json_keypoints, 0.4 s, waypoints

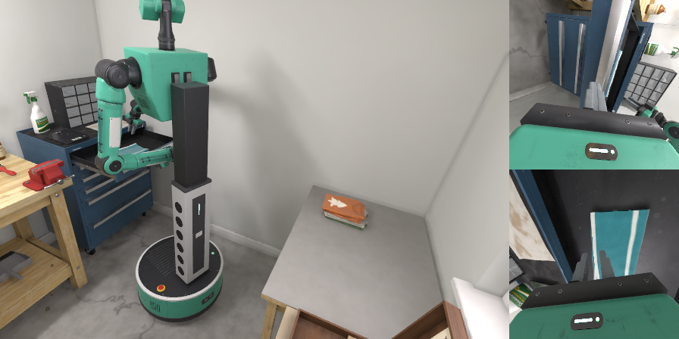R 633 -63 1007, 36 11 -93, -89 -27 -37, 22. L 273 10 933, 83 25 -50, 48 15 86, 0. Base. Camera -1133 772 1740, 54 -70 -47, -75 -65 10
{"right": {"points": [590.0, -76.3, 1118.6, 651.4, -57.2, 1015.2, 614.4, -68.4, 999.6]}, "left": {"points": [173.4, -20.7, 993.2, 277.3, 11.3, 941.5, 267.7, 8.3, 924.3]}, "base": [0.0, 0.0, 0.000]}

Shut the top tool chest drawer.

{"right": {"points": [590.6, -74.9, 1119.8, 653.1, -56.0, 1016.9, 616.3, -67.2, 1001.0]}, "left": {"points": [176.4, -19.6, 984.8, 280.6, 12.2, 933.4, 271.0, 9.3, 916.1]}, "base": [0.2, 0.0, 0.000]}
